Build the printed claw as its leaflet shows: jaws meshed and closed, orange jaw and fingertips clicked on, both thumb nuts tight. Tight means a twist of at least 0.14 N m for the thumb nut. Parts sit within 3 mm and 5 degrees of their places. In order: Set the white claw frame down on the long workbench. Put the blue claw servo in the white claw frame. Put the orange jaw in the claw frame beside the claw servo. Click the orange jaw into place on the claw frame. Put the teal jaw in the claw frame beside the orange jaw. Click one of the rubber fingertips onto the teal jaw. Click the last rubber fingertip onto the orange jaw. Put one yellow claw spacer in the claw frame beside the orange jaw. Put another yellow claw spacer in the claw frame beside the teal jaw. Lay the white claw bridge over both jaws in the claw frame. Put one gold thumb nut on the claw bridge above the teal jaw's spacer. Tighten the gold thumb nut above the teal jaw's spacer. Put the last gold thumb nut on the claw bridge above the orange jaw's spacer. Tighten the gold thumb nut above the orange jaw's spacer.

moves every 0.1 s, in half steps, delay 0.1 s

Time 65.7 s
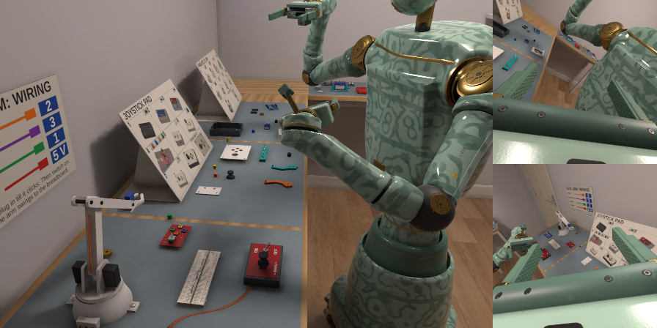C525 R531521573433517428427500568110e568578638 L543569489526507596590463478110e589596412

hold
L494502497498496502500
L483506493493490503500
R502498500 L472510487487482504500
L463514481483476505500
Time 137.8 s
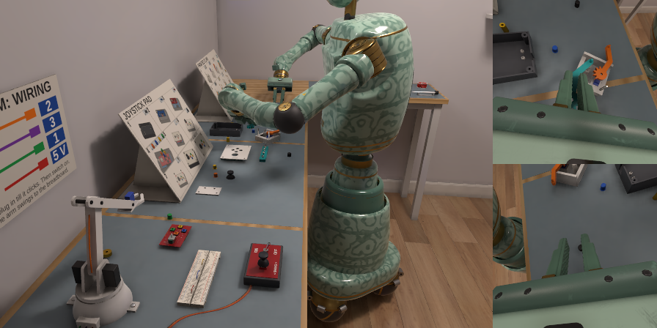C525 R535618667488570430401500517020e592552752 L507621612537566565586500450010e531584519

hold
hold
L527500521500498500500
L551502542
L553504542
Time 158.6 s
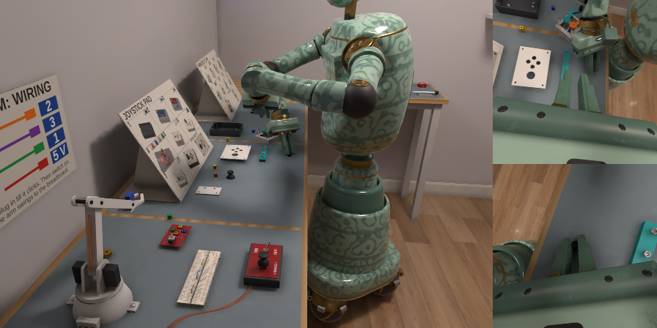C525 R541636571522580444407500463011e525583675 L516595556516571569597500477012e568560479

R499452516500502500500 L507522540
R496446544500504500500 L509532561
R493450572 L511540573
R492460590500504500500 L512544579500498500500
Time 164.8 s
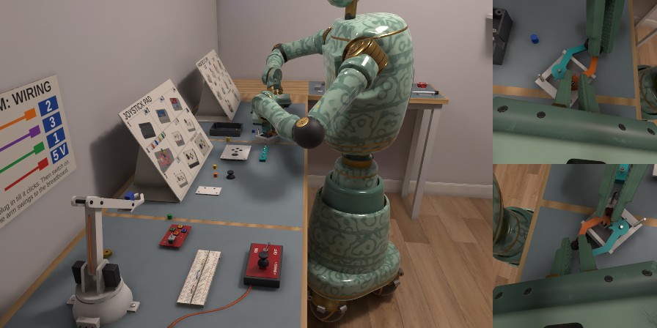C525 R536627623516579441404499472013e541572726 L525628613516570570597501477012e544592508

R500508500
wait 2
R500504500
R498498500502500498510
R498498500502500498508
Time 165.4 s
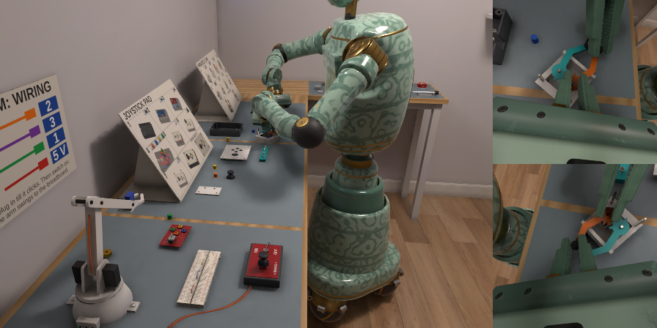C525 R536627623516579441404499472013e542572726 L525628613516570570597501477012e544592508

R498496500 L500516500
R498490500 L500498500
R498480502 L500478498
R499470506 L499460496
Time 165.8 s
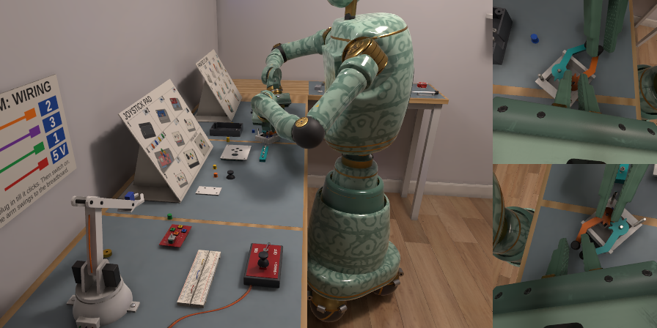C525 R536626623517580442404500472021e541571725 L525628613516570569597500477012e544592509

R498466512 L500456488
R491474529 L496468469
R488486545 L490484453
R492494531 L492494468
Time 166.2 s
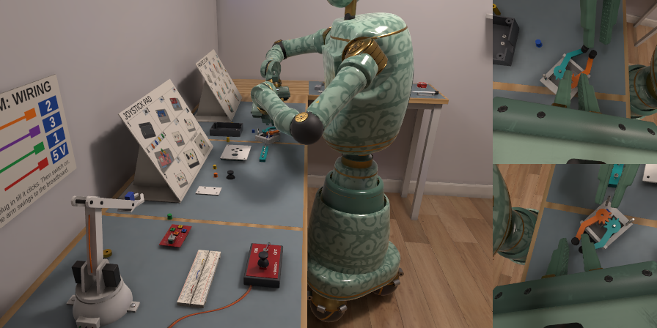C525 R535619626517580442404500472021e543567729 L524620610516571569597500477012e543587505

R498498510
hold
hold
hold
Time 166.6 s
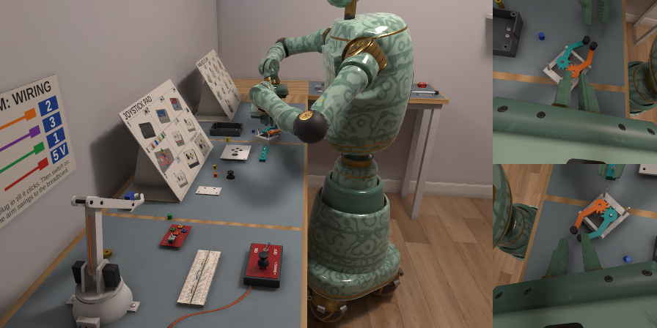C525 R534619630517580442404500472021e546566732 L523619606516571569597500477012e545586503

hold
R500502500
hold
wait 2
L480492500500500500516
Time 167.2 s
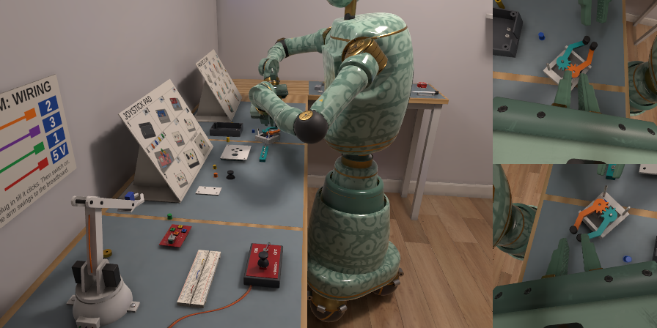C525 R534619630517580442404500472021e545566732 L523619606516571569597500477012e545586503

L455486500500498500500
L433492502500496500500
L418504503500494500500
L408510502500494500500
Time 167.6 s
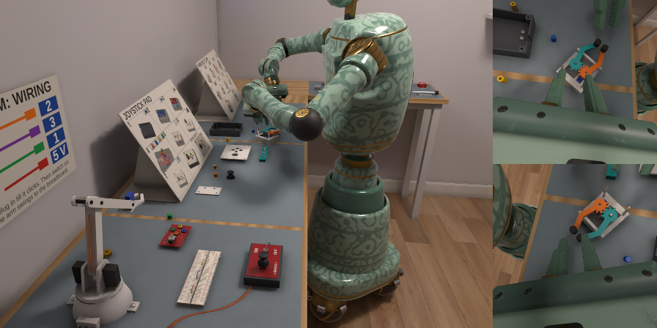C525 R534619630517580442404500472021e545566732 L514618606515571569598500478028e541584505

L406514501500494500500
L410520502500494502500
L414526503500494502500
L433528502500494502500
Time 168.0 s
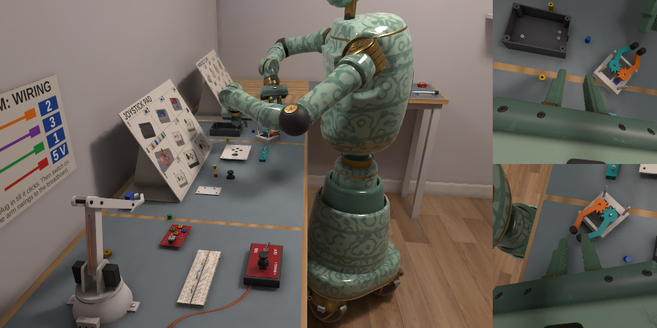C525 R534619630517580442404500472021e545566732 L493621607513571570598499482028e534584514

L453526502
L476518500500496502500
hold
L500500500
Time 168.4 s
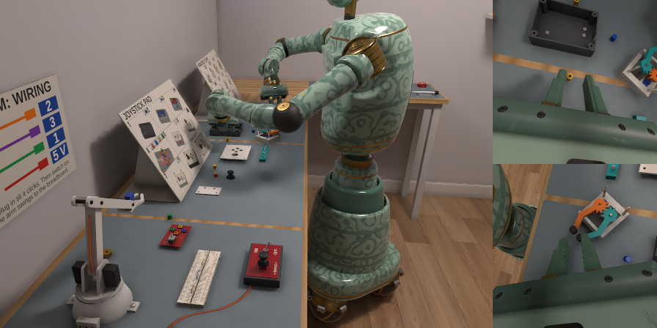C525 R534619630517580442404500472021e545566732 L482627607511571570599500485028e530584520

hold
L500500502
L499506514
L499514526
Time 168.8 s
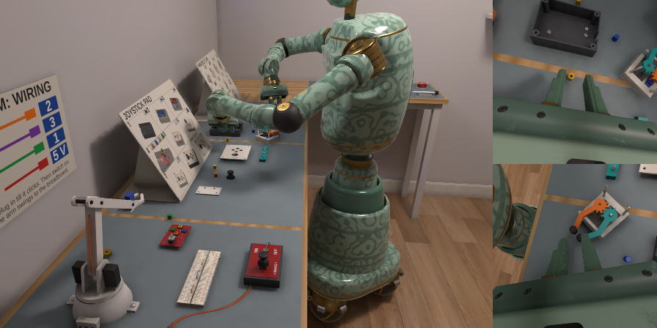C525 R534619630517580442404500472021e545566732 L482627607510571570599500486028e530584521

L500522524
L499526514
L501526506
L502522502
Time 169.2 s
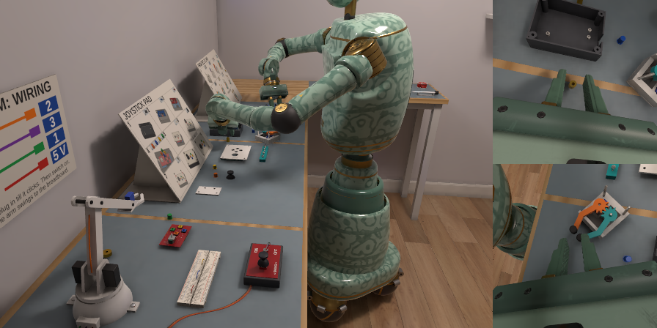C525 R534619631517580442404500472021e545566732 L482632612510571570599500486028e530587525

L502514500
L500510500
L500506500
hold
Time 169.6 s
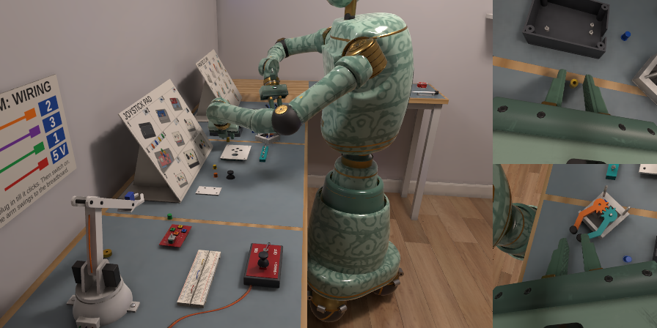C525 R534619630517580442404500472021e545566732 L482635612510571570599500486028e530588526

L500500500
L500500498500500500472
hold
hold
hold
